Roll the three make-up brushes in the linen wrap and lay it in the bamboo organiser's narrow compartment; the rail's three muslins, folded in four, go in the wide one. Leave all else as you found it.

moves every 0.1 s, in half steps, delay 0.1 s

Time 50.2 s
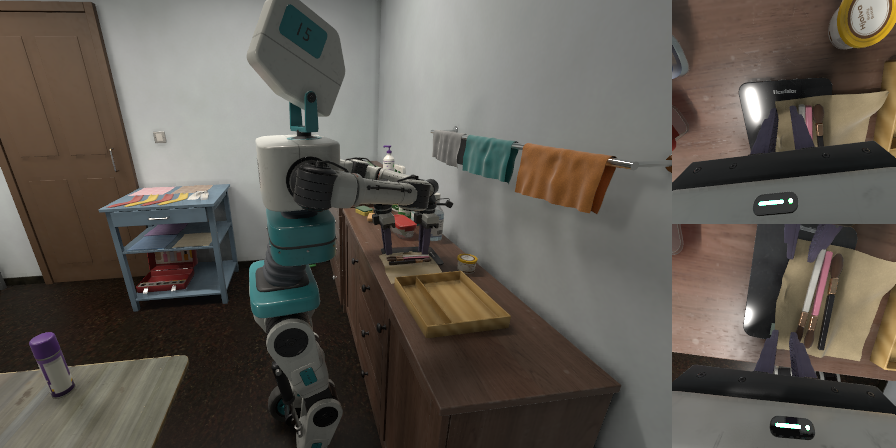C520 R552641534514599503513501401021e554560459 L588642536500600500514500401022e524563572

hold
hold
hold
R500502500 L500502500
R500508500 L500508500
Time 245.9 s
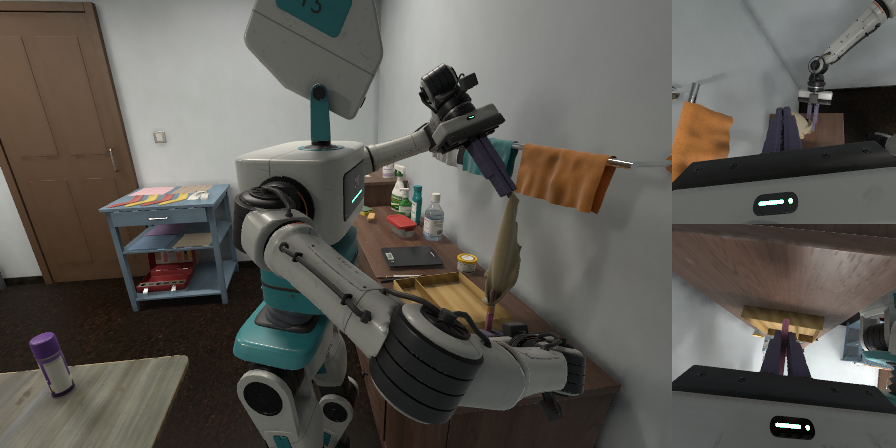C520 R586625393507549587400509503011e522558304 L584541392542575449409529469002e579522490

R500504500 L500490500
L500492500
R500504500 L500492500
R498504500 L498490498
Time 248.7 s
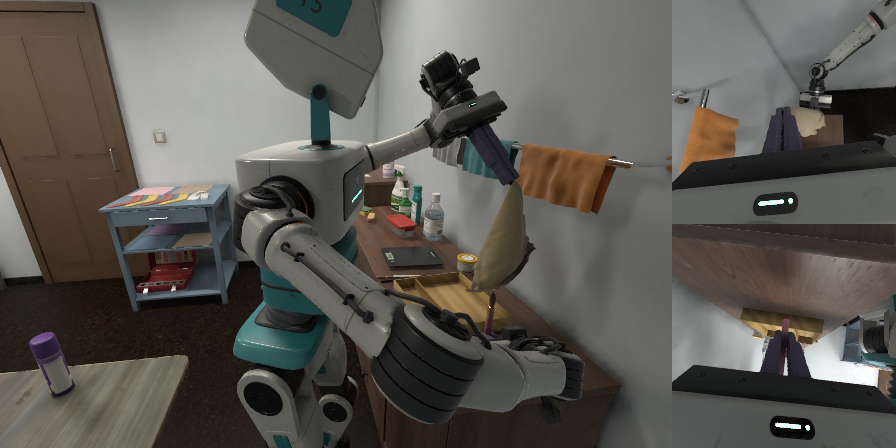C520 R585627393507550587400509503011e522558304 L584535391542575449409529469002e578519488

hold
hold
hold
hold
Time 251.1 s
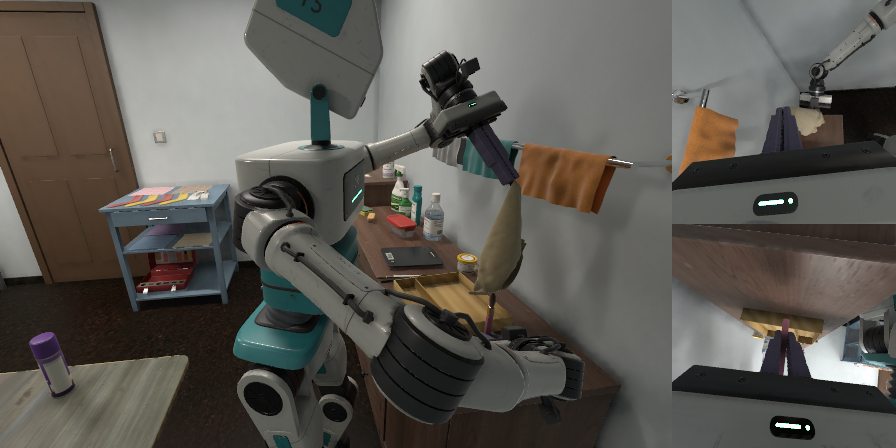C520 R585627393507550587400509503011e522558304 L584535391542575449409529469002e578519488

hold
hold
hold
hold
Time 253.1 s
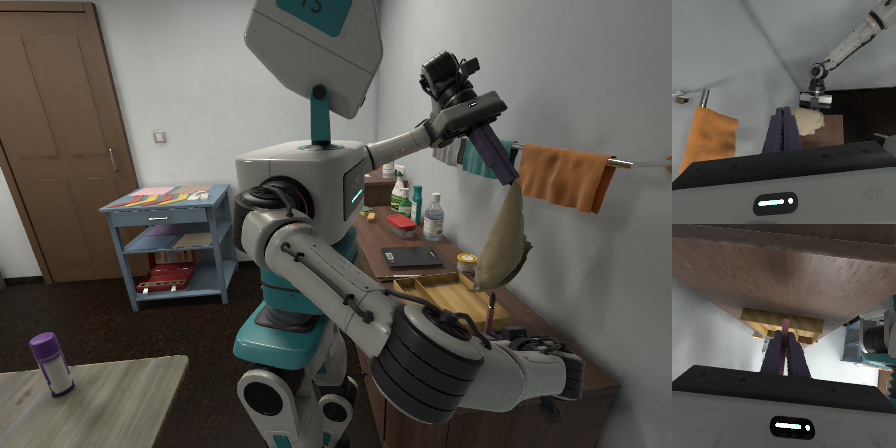C520 R585627393507550587400509503011e522558304 L584535391542575449409529469002e578519488

hold
hold
hold
hold
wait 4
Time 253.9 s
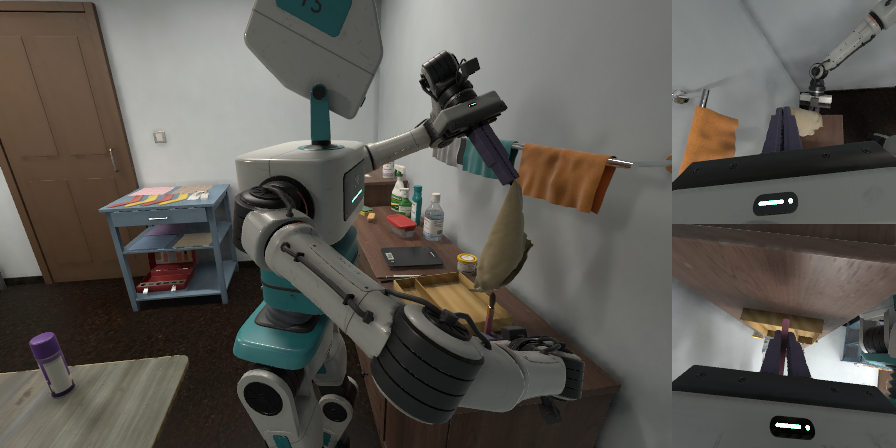C520 R585627393507550587400509503011e522558304 L584535391542575449409529469002e578519488

hold
hold
hold
hold
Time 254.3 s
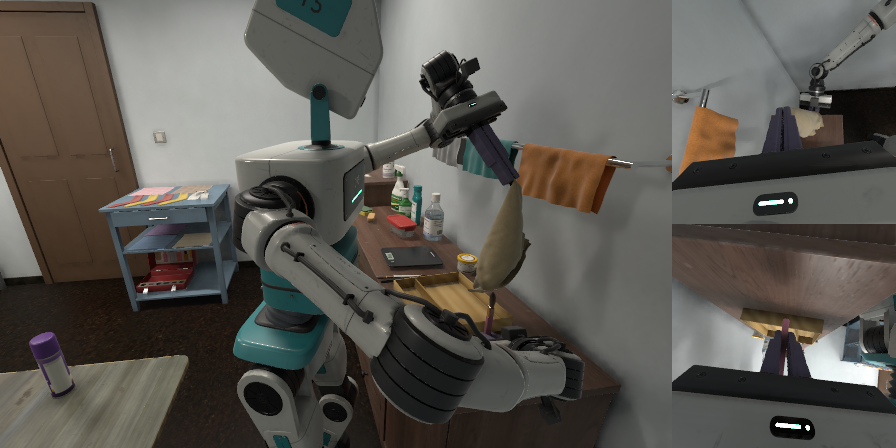C520 R585627393507550587400509503011e522558304 L584535391542575449409529469002e578519488

hold
hold
hold
hold
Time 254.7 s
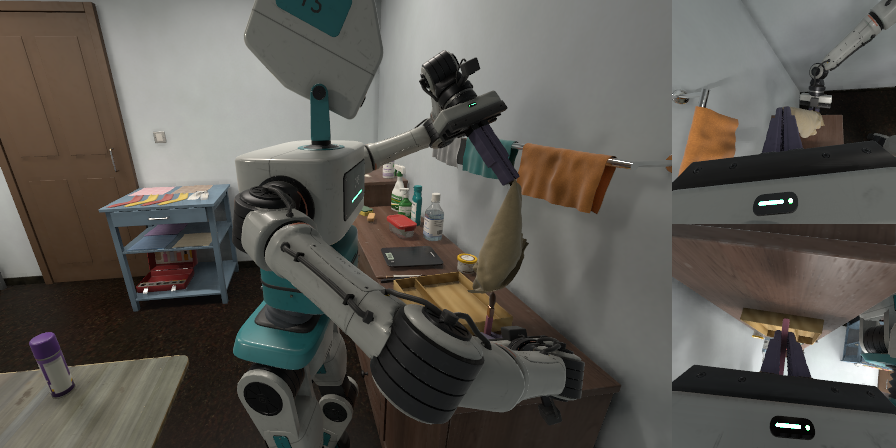C520 R585627393507550587400509503011e522558304 L584535391542575449409529469002e578519488

hold
hold
hold
hold
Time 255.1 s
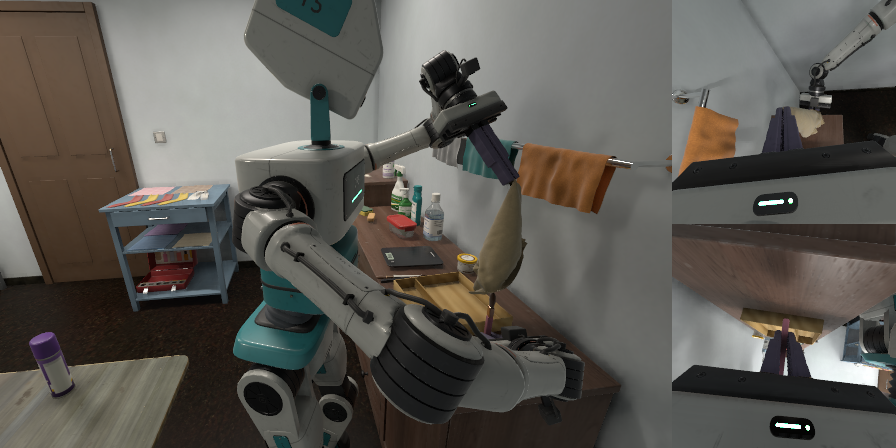C520 R585627393507550587400509503011e522558304 L584535391542575449409529469002e578519488

hold
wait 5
L499494512
L497488526
L496484536
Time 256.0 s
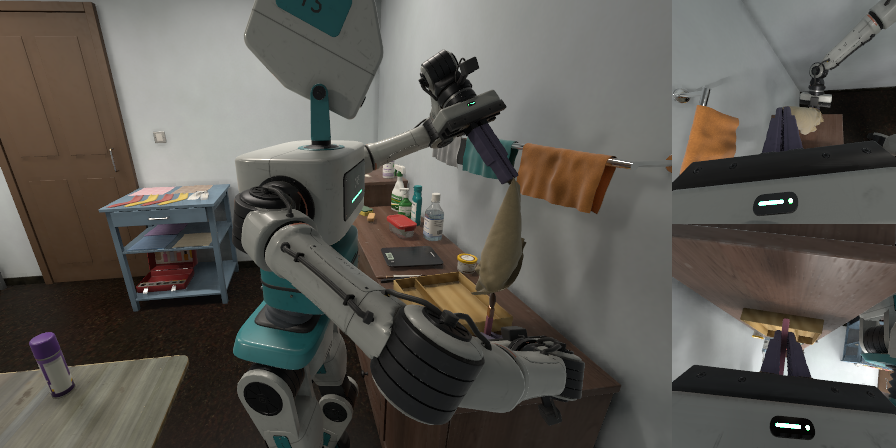C520 R585627393507549587400509503011e522558304 L584534393542575449410529469002e578519490

R502500498 L495484542
R517504492495504493500 L495486546
R536506484487506487500 L495490546
R549508477480508482500 L495496548502500500500
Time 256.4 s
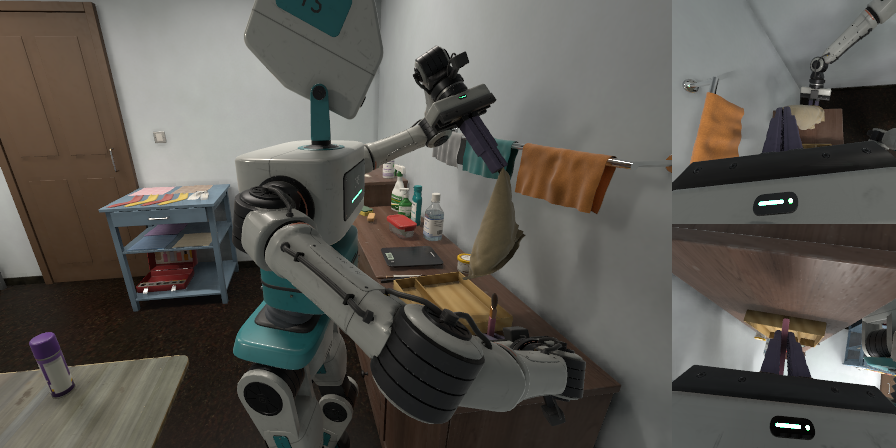C520 R589628391511553584401514504011e522557304 L583531403542575449410530469002e576519498

R555510476476510479500 L495500548504500502500
R550510481474508477500 L495502548504498502500
R546504487474502477500 L495502548506498503500
R537502490474496479500e522458517 L497504548
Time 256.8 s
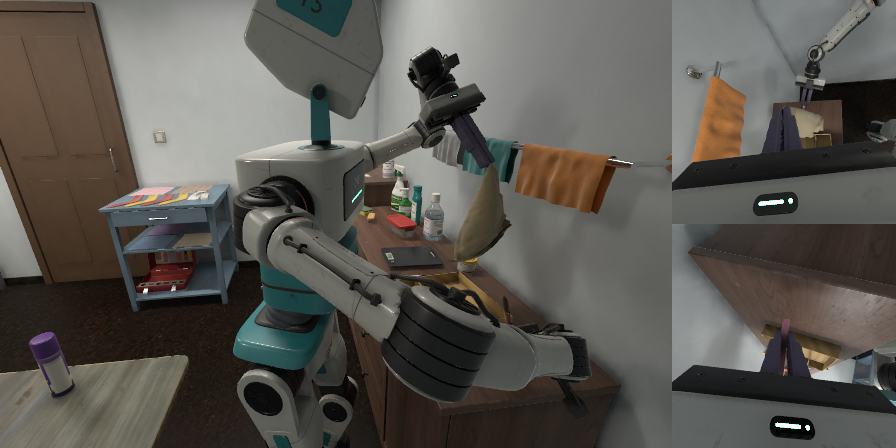C520 R601630387525564572405531505011e525552306 L581531414541577451409529469002e574521506

R533502494474492481500 L497504548504500502500
R531502495474490481500 L497506548506500503500
R529502495472490481500 L495506548
R527500495472490481500 L495506548506498501500
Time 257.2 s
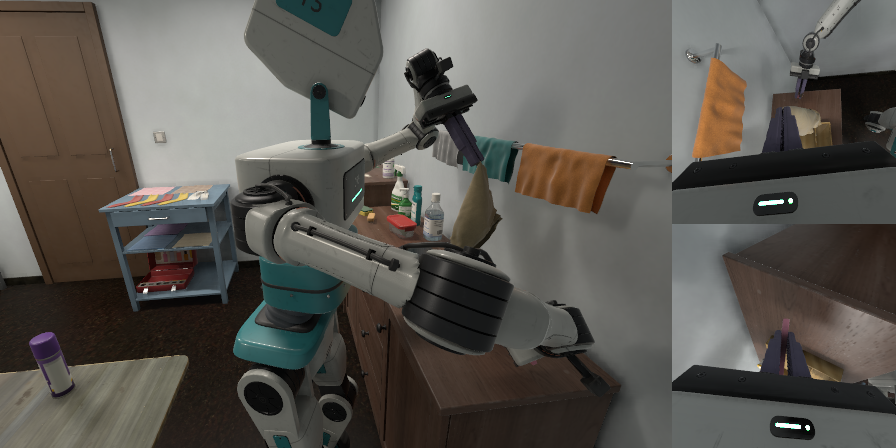C520 R608631385531574560411545490011e531543311 L581532425540579453409529470002e571523515

R527500497474490481500 L497508548506498501500
R527500497474490479500 L497510546504500502500
R527500497472490479500 L497512544506500503500
R525500497472490481500 L498508536
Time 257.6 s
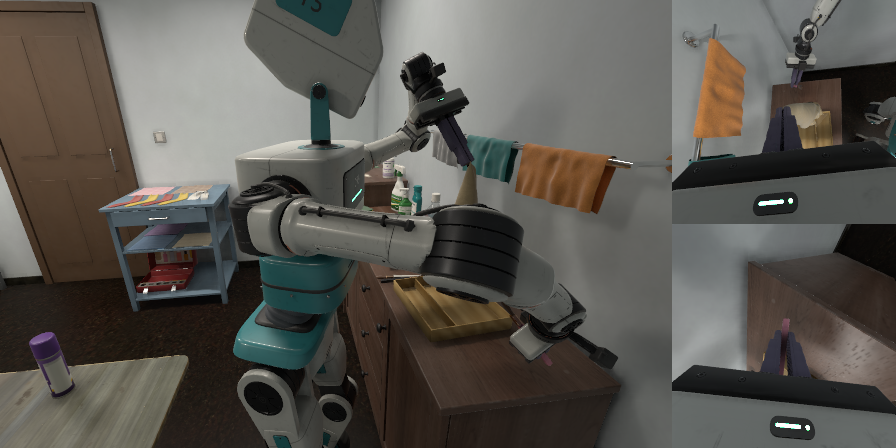C520 R614631385538580547421554473011e536534319 L580535435540581457409529471002e567526522

R524502499474490481500 L498506522
R526502499474490481500 L499504510502500500500
R527502497474490481500e522454573
R522500498474490483500e516472556
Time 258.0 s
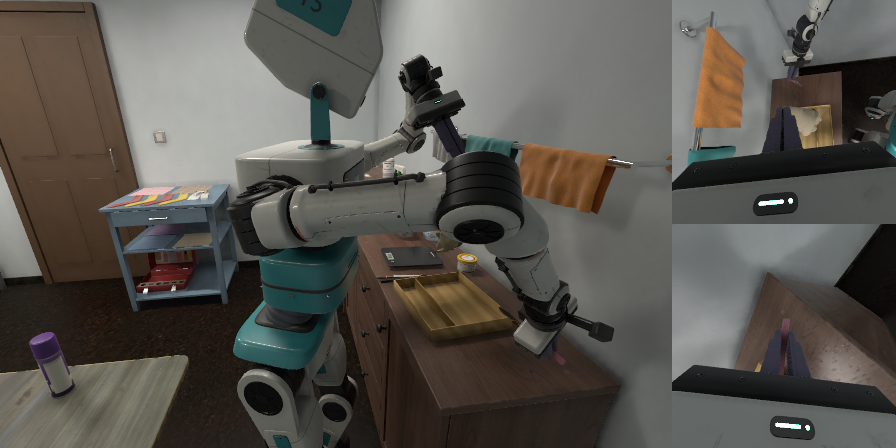C520 R619631384547581534432558455011e542524333 L580535438540582458409530471002e566527524

R520502500475492487500e512490540
R524502499475492489500e511500531
R528502499471490493500e509508525
R530502501468488494500e513518526
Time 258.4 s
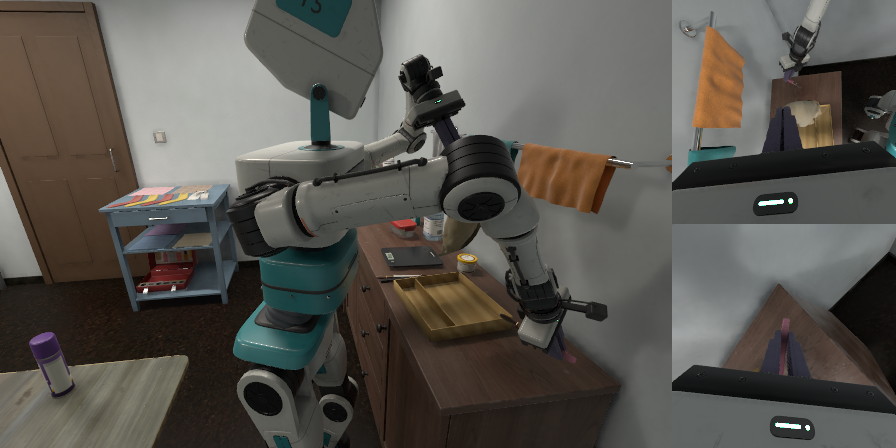C520 R624631384551583521441552439011e544523340 L580535438540582458409530471002e566527524

R530504501468488496500e513522528
R530506501468488496500e513526530
R530508503468486494500e513528532
R530508501468486494500e512530534
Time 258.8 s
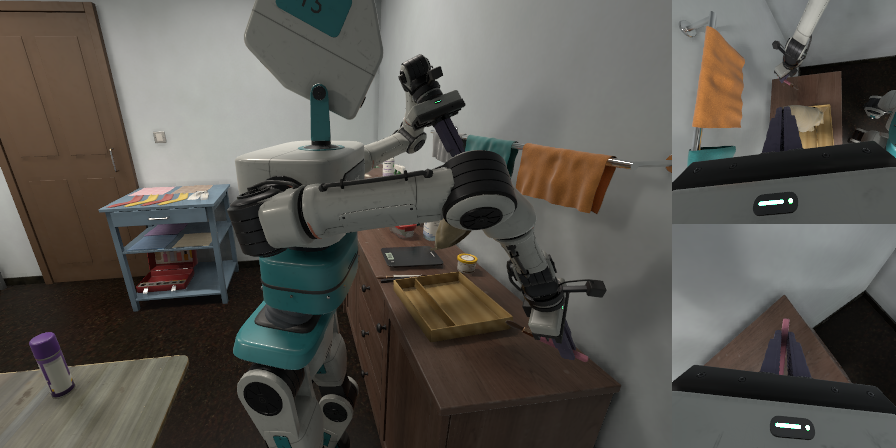C520 R631633385553585506449537422011e547529346 L580535438540582458409530471002e566527524

R528508501468488494500e510532533
R528510501468488494500e512536540
R528510503468488494500e509538541
R524512503468488494500e508542539
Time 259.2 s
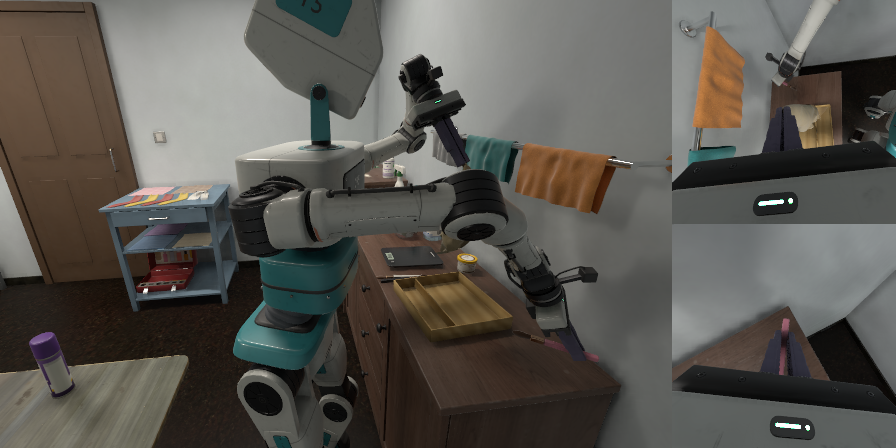C520 R637635385555583490458517411011e550537354 L580535438540582458409530471002e566527524

R522514502468488494500e506544539
R522522502473488493500e502550534
R524536505483488492500e498562520
R520540504491492493500e495562511
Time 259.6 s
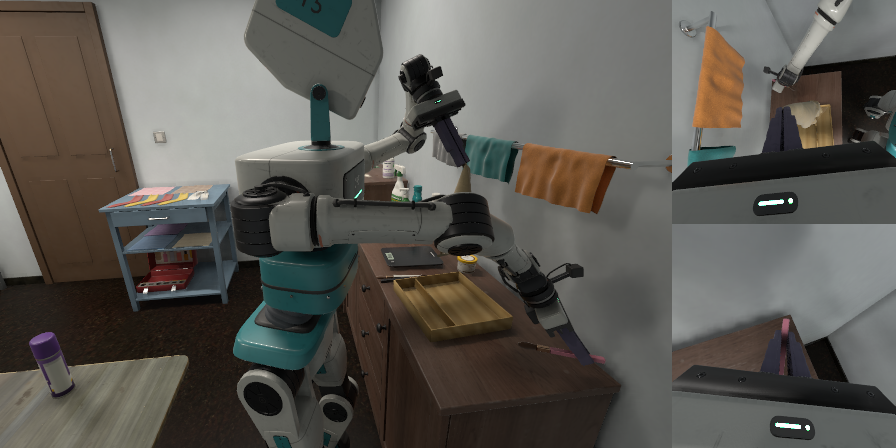C520 R642640386560577480467501406011e550549361 L579535438540582458409530471002e566527524

R514532502497496494500e495546508
R506520501498498496515e496528502
R502508500500498498500
hold
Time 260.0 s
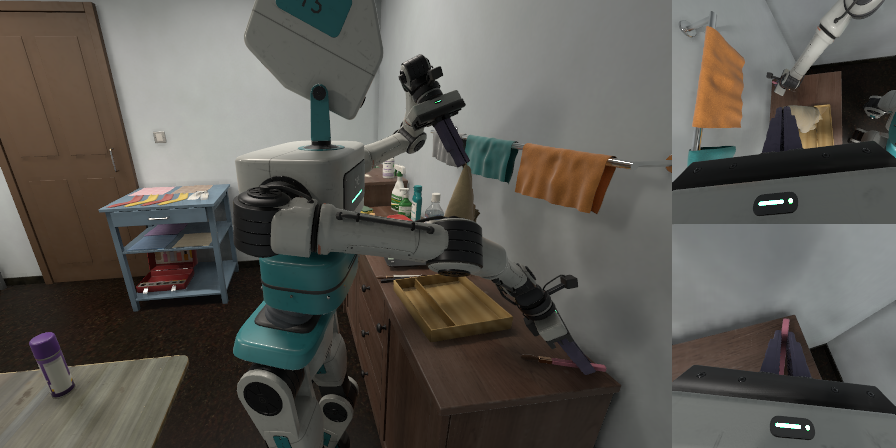C520 R644645386563575479469500405011e549556362 L580535438540582458409530471002e566527524

hold
hold
hold
hold
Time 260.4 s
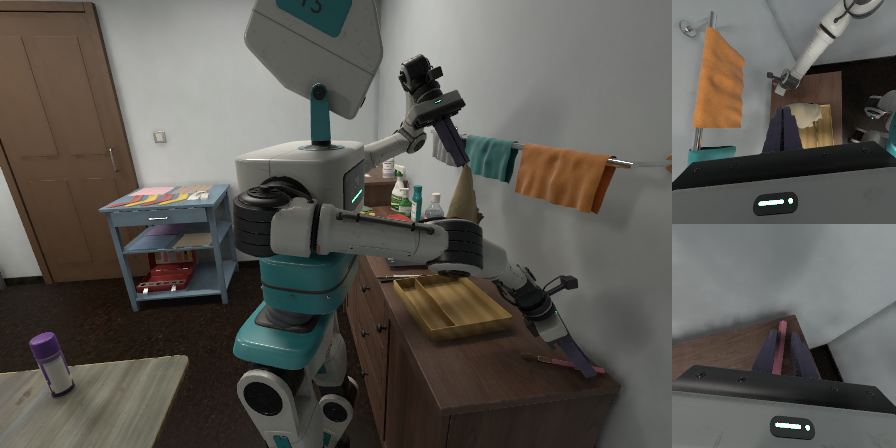C520 R644645386563575480470500405026e549556362 L580535438540582458409530471002e566527524

hold
hold
hold
hold
